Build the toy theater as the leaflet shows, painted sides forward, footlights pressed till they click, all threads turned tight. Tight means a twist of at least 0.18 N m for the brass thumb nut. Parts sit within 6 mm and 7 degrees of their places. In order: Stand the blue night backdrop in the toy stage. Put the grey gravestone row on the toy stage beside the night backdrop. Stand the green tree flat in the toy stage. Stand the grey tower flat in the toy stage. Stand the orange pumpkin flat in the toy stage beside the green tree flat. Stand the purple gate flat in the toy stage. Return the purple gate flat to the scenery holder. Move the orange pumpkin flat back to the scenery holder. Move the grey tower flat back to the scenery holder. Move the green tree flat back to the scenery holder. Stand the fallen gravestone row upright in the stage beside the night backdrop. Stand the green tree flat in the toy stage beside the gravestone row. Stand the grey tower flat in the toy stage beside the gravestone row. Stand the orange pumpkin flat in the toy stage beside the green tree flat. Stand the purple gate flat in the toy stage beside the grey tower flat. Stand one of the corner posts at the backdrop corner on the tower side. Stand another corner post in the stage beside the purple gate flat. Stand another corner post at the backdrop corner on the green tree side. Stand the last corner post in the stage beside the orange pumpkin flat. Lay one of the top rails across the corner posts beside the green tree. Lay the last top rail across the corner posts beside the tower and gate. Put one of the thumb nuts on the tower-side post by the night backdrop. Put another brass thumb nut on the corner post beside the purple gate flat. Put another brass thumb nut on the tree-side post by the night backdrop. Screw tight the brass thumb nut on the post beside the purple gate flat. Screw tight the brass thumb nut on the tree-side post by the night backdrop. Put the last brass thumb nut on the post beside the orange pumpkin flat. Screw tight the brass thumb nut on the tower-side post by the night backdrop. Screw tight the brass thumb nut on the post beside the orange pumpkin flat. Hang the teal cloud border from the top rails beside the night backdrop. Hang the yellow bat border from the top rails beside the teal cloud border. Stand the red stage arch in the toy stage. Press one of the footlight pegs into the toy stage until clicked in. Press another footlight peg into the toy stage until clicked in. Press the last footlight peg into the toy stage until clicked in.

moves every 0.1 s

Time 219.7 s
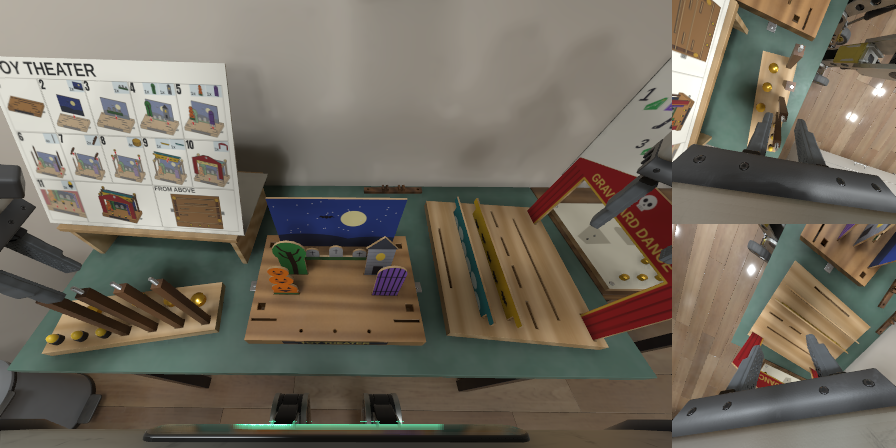C552 R590563293500600500429499571060e629527235 L410575283514599502515500401032e371536219 E500552

R502502500499499500500
hold
hold
L501507500
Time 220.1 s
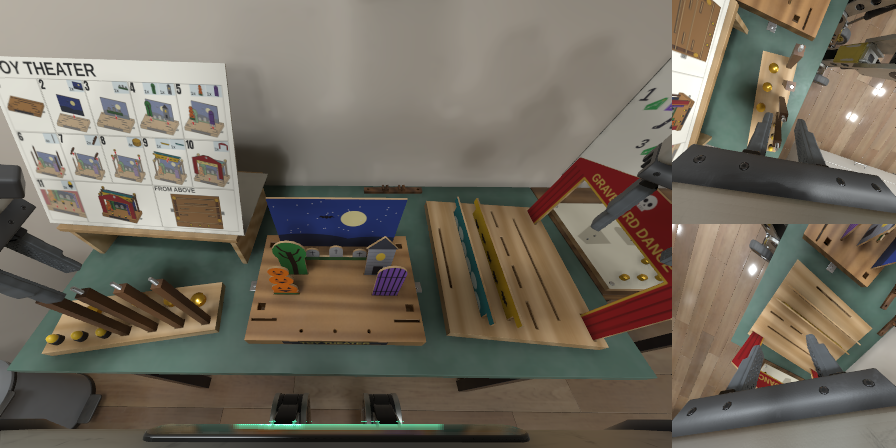C552 R590563293499600500429500570060e629527235 L410575283514599502515500401032e371536219 E500552

L501515500
L500522500
L500525500
L500526500
